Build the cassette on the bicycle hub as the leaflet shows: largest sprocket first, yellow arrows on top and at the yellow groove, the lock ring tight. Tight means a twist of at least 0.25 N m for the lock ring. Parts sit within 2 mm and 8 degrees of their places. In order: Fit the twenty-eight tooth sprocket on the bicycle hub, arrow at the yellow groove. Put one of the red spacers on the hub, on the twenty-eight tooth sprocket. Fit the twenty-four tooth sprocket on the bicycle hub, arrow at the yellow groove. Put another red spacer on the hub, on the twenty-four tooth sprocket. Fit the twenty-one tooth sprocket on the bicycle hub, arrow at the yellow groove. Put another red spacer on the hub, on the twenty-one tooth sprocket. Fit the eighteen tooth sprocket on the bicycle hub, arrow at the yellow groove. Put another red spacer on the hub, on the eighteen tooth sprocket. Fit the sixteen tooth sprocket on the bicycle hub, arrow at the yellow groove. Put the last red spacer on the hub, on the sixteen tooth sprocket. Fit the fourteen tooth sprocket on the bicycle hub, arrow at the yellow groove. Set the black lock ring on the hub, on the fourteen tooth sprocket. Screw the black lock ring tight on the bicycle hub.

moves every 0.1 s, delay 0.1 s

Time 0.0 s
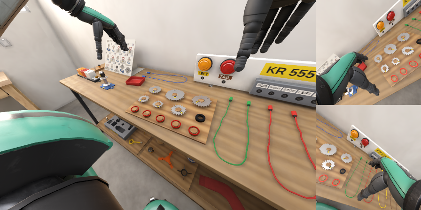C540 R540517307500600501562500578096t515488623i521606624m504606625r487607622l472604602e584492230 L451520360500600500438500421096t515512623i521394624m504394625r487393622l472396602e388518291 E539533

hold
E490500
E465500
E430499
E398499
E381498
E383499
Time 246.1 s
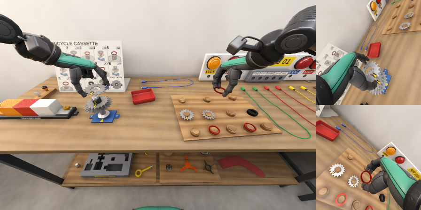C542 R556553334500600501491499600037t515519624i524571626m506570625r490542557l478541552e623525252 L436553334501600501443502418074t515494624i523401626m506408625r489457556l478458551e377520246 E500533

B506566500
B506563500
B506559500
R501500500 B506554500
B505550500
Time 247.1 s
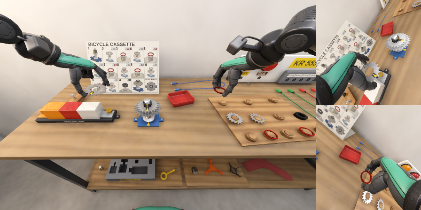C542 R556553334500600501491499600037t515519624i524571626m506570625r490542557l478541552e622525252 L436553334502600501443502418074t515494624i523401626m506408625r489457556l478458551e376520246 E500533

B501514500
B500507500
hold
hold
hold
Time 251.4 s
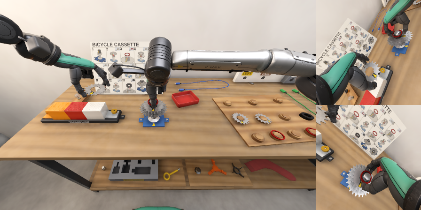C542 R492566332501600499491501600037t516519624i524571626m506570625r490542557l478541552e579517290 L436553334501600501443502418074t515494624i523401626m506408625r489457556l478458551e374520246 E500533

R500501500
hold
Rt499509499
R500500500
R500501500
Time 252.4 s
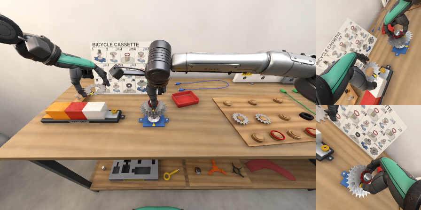C542 R492567332501600499491501600037t515519624i524571625m506571625r490542557l478541552e578518290 L436553334501600501443502418074t515494624i523401626m506408625r489457556l478458551e374520246 E500533

hold
hold
hold
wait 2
R500502500
R500504500
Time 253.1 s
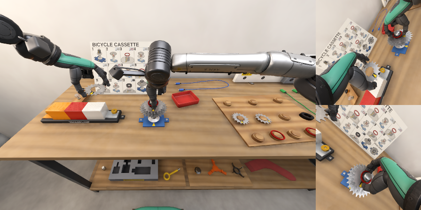C542 R492567332501600499491501600037t515519624i524571625m506571625r490542557l478541552e578518291 L436553334501600501443502418074t515494624i523401626m506408625r489457556l478458551e374520246 E500533

R500504500
hold
hold
Rt501505500i500498500m500498500
Rt501500500i500499500m500499500
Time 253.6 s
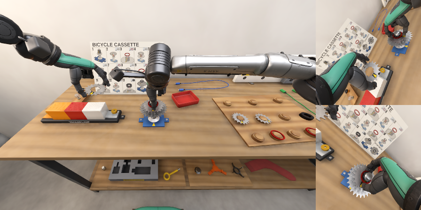C542 R491568332501600500491500600037t515519624i524571625m506571625r490542557l478541552e578519291 L436553334501600501443502418074t515494624i523401626m506408625r489457556l478458551e374520246 E500533

Rt500499500i500501500m500501500
Rt500499500i500502500m500502500
Rt500498500i500503500m500503500
Rt500497500i500504500m500503500
Rt500492500i500512500m500510500r500499502l500499502
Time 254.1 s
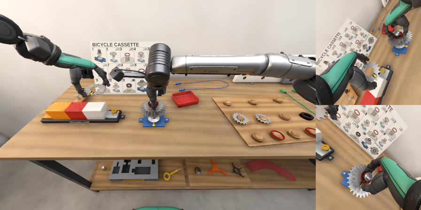C542 R492568332501600500491500600042t515516625i524573625m506573625r490542557l478541552e578519291 L436553334501600501443502418074t515494624i523401626m506408625r489457556l478458551e374520246 E500533

Rt500492500i500515500m500511500r500499504l501498503
Rt500495500i500515500l501499505
Ri500511499
Rm500502500r500500502l500500503
Ri500497500r500500502
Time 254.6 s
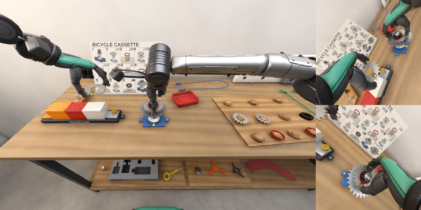C542 R492568332501600500491500600063t515509625i524590625m506584625r490541561l479539557e578519291 L436553334501600501443502418074t515494624i523401626m506408625r489457556l478458551e374520246 E500533

Ri500494501r500500502l500500502
Ri500497501r500499504
Rt501505500i500498500m500498500r500499502
Rt501510500i500497500m500496500r500500499l501500498
Rt501514499i499494500m500493499r500500497
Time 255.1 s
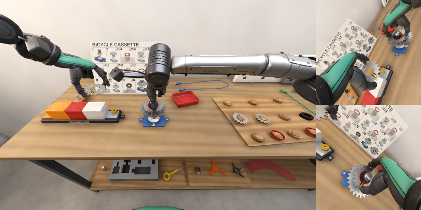C542 R492568332501600500491500600060t515511625i524587625m506584625r490540565l478539559e578519291 L436553334501600501443502418074t515494624i523401626m506408625r489457556l478458551e374520246 E500533

Rt500509499m500496499r500500497
Rt500501500i500495500m500499500r500500497l501500497
Rt500501500i500496500m500496501r500500497
Rt500487500i501502500m500506501r500501503l500500502
Ri501504500l500499503
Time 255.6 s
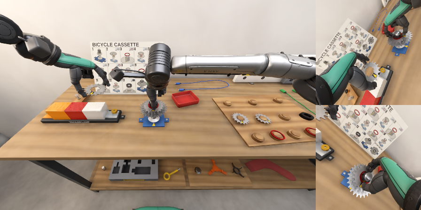C542 R492568332501600500491500600045t515519624i523581625m506578625r490540561l479539555e578519291 L436553334501600501443502418074t515494624i523401626m506408625r489457556l478458551e374520246 E500533

Rt500488500
Rt500495500i500504500r500500502l500500502
R500495500t500500501
R500487500t500502500r500499501
R501475499i500500499
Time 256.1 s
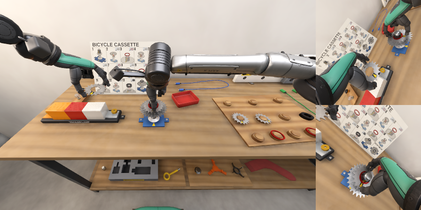C542 R492567332501600499491501600063t515508625i524586625m506585625r490541566l479539559e578518291 L436553334501600501443502418074t515494624i523401626m506408625r489457556l478458551e374520246 E500533

R504465497i500499500
R515465490i500498500
R532475478
R548487471500500501500i500499500 L507499499
R557495470 L520499499500499499500
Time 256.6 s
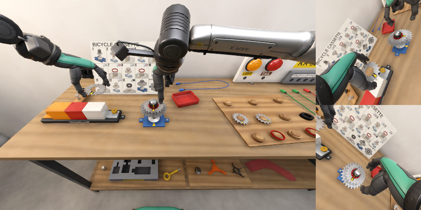C542 R500554326501600500491500600060t515509624i524584625m506585625r490540566l479539559e585513286 L436553334502600501443502418074t515494624i523401626m506408625r489457556l478458551e374520246 E500533

R562499475 L534499499500498498500
R564501483500500500500e553512451 L546499499499498497500
R565501489 L555499499499497496500
R565501491500500500500 L563499499500497495500e522479530
R561500492 L566501498500497495500e526479532
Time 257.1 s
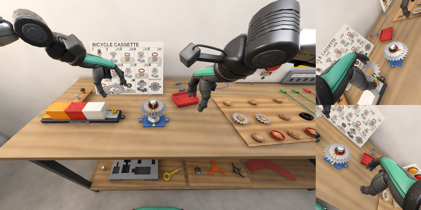C542 R532553317500600501491499600060t515509624i524584625m506585625r490540566l479539559e612519265 L457553334506600500446503416074t515494624i523401626m506408625r489457556l478458551e378515255 E500533

R554500493500500500500 L566502497500497495500e530479532
R544500494 L560507496500497496500e531483530
R534501495 L550511496500497497500e529487526
R522500497 L536515497e522494520
R510499499 L519517499e512500512
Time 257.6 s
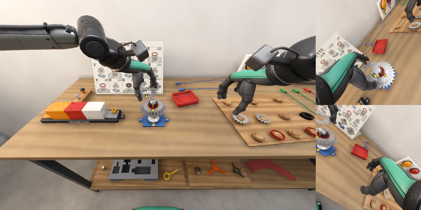C542 R555553314500600501491499600060t515509624i524584625m506585625r490540566l479539559e624527240 L488556332512599500450506413074t515494624i523401626m506408625r489457556l478458551e393506270 E500533

R502500500 L506516500500500499500e503504505
L500508500
hold
hold
hold
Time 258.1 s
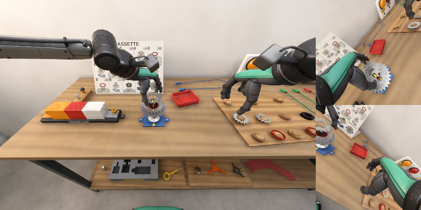C542 R557553314500600501491499600060t515509624i524584625m506585625r490540566l479539559e624528237 L491560332513599500451507413074t515494624i523401626m506408625r489457556l478458551e396506273 E500533

hold
hold
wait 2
L500503499501500499500
L501506499
L500509499501499499500
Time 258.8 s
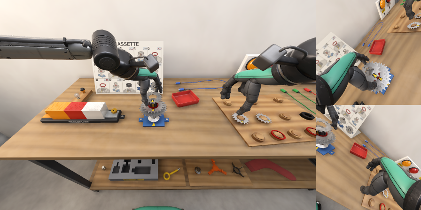C542 R557553314500600501491499600060t515509624i524584625m506585625r490540566l479539559e624528238 L491561332513599501451507413074t515494624i523401626m506408625r489457556l478458551e396506273 E500533

L500509500
L500508500
L501506500
L501505500
L501504500
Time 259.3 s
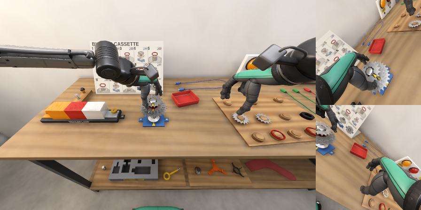C542 R557553314500600501491499600060t515509624i524584625m506585625r490540566l479539559e624528238 L491565332514599502451508413074t515494624i523401626m506408625r489457556l478458551e396508274 E500533

L500502500500499500500
L499501500t501492500i500501500m500507500
L499501500500500500500
L499500500500502500500
hold
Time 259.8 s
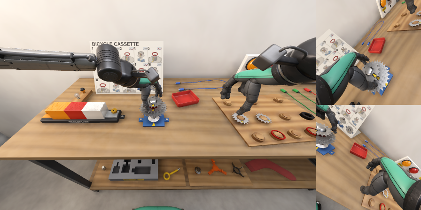C542 R557553314500600501491499600060t515509624i524584625m506585625r490540566l479539559e624528238 L491567332514599502452508413072t516493624i523402626m506409625r489457556l478458551e396508274 E500533

L499499499t499494500i500502500m500507500
L500500499500499500500m500507500
L500500499500497500500t499495500
L501499499500499500500i500501500m500508499
L501499499500501500500t500494500
